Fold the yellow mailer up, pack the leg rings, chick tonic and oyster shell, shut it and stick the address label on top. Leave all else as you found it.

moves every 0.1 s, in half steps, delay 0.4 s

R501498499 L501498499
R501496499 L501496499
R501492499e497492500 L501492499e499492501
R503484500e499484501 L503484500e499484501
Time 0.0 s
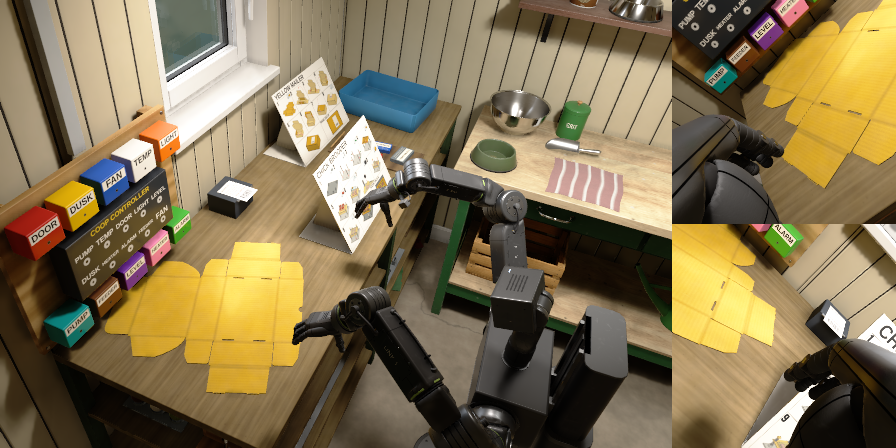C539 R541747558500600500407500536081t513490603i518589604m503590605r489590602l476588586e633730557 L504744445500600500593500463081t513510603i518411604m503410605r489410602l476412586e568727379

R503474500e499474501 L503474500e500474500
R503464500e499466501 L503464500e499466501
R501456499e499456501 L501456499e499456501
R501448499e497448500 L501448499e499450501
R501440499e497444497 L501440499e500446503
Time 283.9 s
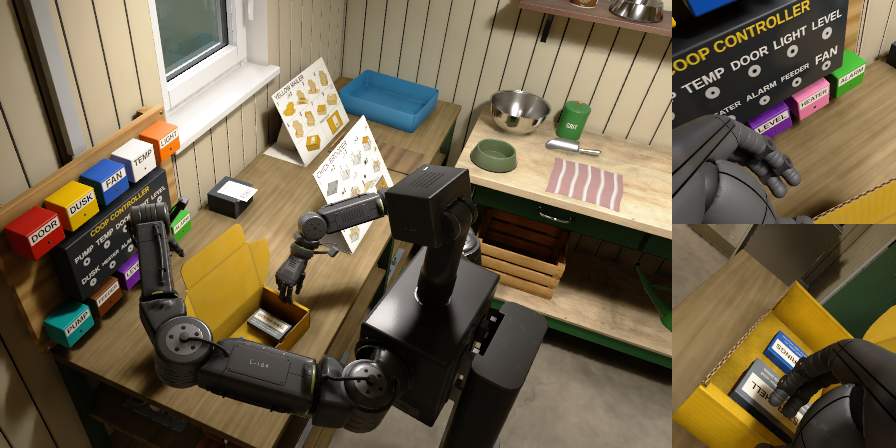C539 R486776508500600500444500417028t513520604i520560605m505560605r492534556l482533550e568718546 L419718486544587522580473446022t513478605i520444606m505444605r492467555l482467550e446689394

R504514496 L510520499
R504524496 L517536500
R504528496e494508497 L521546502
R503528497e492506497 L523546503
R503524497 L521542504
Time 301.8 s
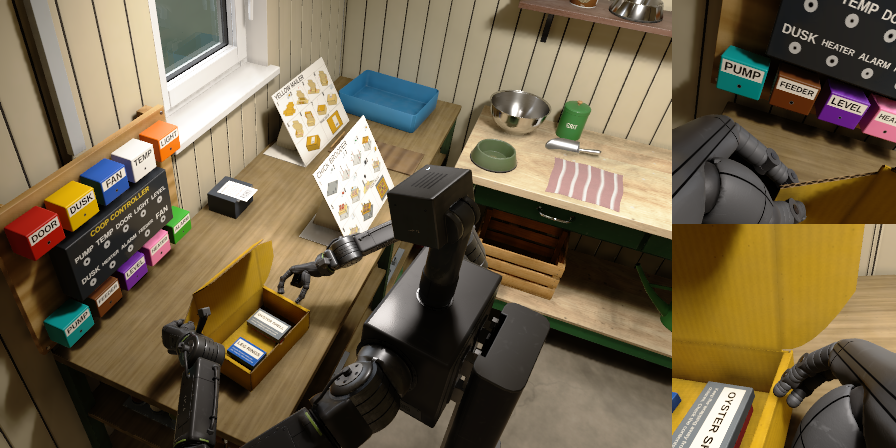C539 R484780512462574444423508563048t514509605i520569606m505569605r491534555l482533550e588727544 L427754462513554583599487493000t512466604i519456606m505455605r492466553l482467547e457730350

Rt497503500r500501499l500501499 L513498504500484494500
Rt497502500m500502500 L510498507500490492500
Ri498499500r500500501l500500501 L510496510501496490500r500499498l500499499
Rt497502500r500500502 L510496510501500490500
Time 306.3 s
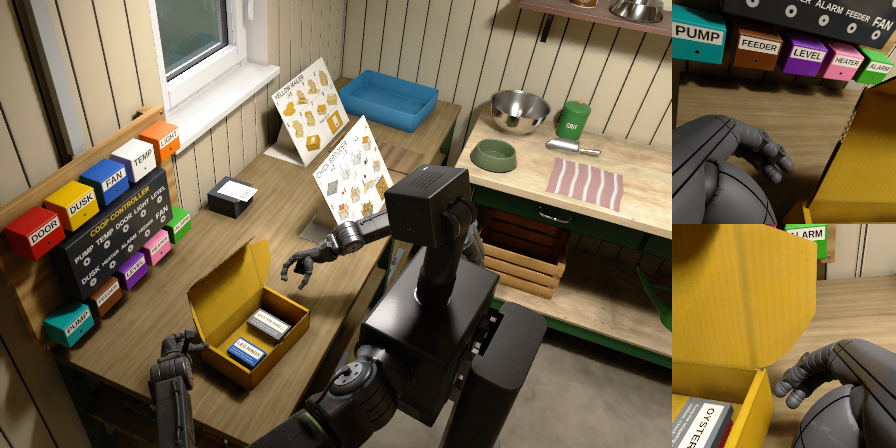C539 R486773522462571440423512563047t513510604i520569605m505569605r492534555l482533550e592720545 L433759452547556568588478457049t512491605i520430605m505430605r492466555l482468550e459722342

R439428555479506504500 L541554536493504516500e495544538
R433438532483506503500 L527546527
R442458512489504503500 L515538516
R463476503 L507528507
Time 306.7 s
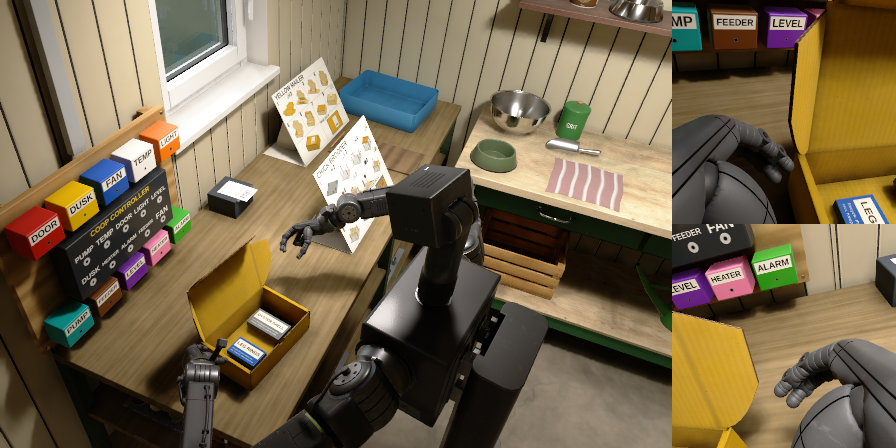C539 R483760538457560433426519565048t513509604i519569605m506569605r492534555l482533550e593714546 L443772454540571557587489453048t512491605i520430605m505430605r492466555l482468550e460726343

L504518501
hold
hold
Lt496500500i498501500
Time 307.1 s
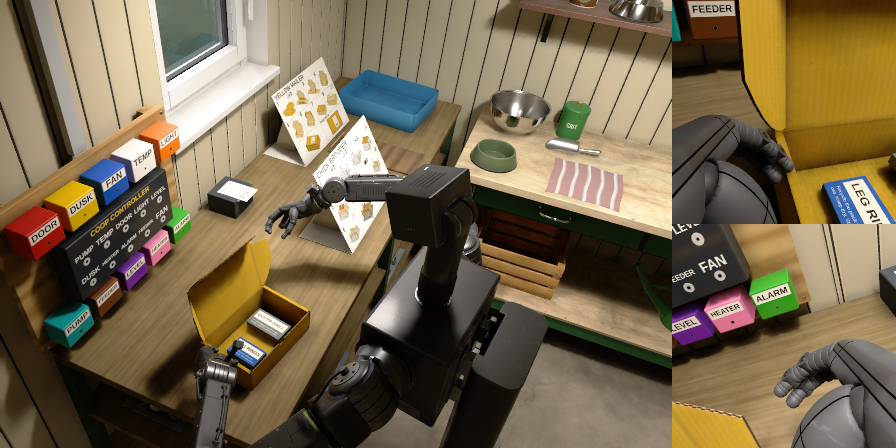C539 R472750544454553429428524565048t513509604i519569605m506569605r492534555l482533550e584714548 L447780459537574556587492452049t514492605i520430605m505430605r492466555l482468550e459733349

R500502500 Lt495500500
hold
Rt500503500i500497500m500497500 Lt494499500i497501500
R496506496499500499500t500509500i500492500m500492500e493494501 Li497501501
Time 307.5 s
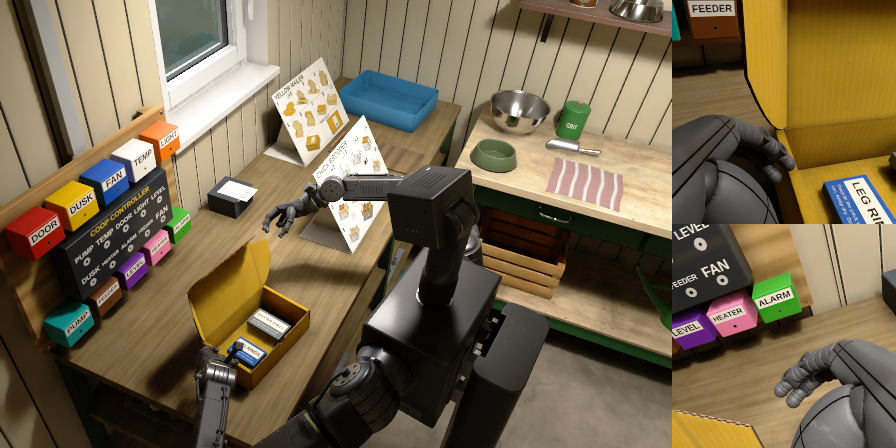C539 R471749543454553429428524565048t513509604i519569605m506569605r492534555l482533550e582714548 L447780458538574556587493451049t516491604i521430605m505430605r492466555l482468550e459733349

R489512489t500512500i500488500m500488500 Lt493499500
R483516480t500502500i500499500m500499500
R480520477499500499500t500506499i500497500m500498499r500500499l500500499 Lt493499500i497501500
R480520474t500502500i500497500m500496500r500499500l500500499
R483520474t500503500i500496500m500496500l501500500 Lt492498500i497501500
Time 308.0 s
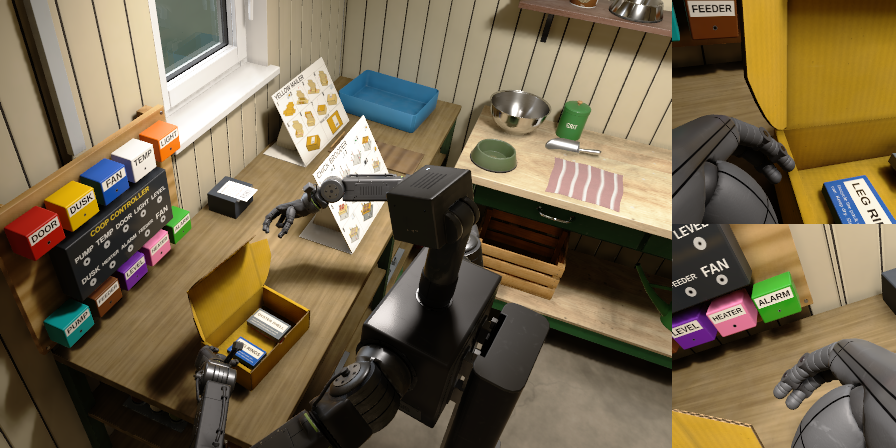C539 R471750543454553429428524565042t513512604i519566605m505567605r492534555l482533550e582714548 L447780459538574556587493451049t515492604i521430605m505430605r492466555l482468550e459733349

R487514479t500502500i500497500m500496500l500500501
R490510484t500504500m500499500l500500501
R494506491t500501500m500499500 Lt492498499
Rt500503500i500499500m500499500
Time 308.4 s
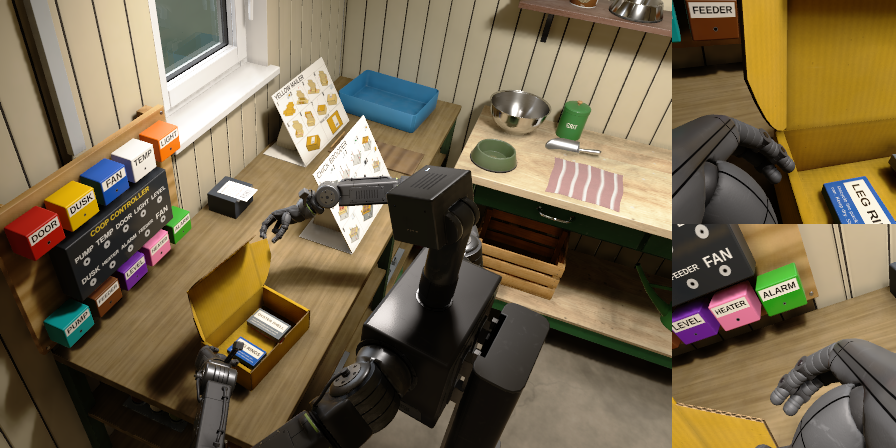C539 R468753540454553428428525565028t513520604i520560605m506561605r492534555l482533550e579714548 L447780459537574556587493452049t514492605i520430605m505430605r492466555l482468550e459733349

Rt500507498i500496499m500496499r500501498l500500498
Rt500502500i501500500m500499500r500501500l500500499 Lt491498499
Rt500498501m500501501r500500501
Ri500502501m500502501r500500501l500500501 Lt491497499
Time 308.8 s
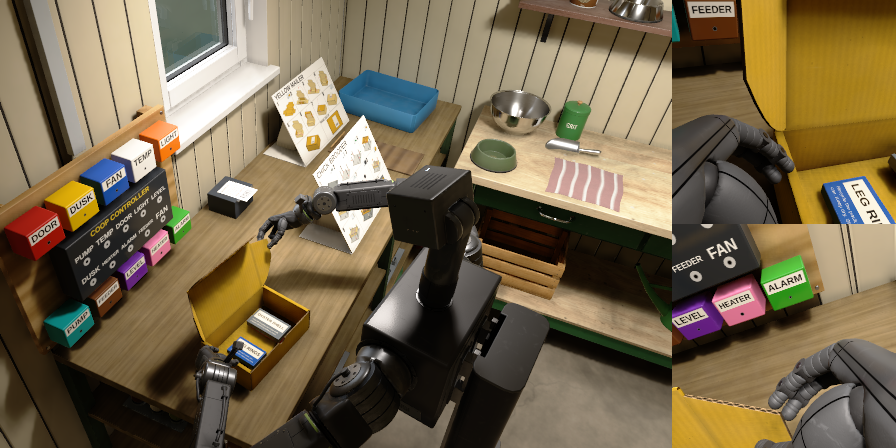C539 R466755537454553428428525565022t513522604i520557605m505557605r492533555l482533550e577715548 L447780459538574556587493451049t514491605i520430605m505430605r492466555l482468550e459733349

hold
Rt500499500 Li498502500
R499502501 Lt490497500
hold
hold
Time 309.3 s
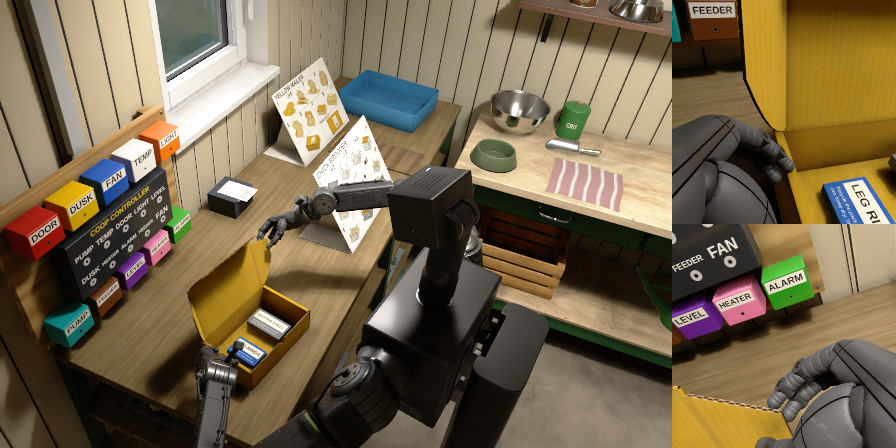C539 R466755536454553428428525565022t513523605i520557605m506557605r492534555l482533550e577715548 L447780459537574556587493452049t514492604i520430605m505430605r492466555l482468550e459733349

hold
hold
Rt500506500i500494500m500495500 Lt490497499
hold
Rt500506500i500494500m500495500 Lt489496499
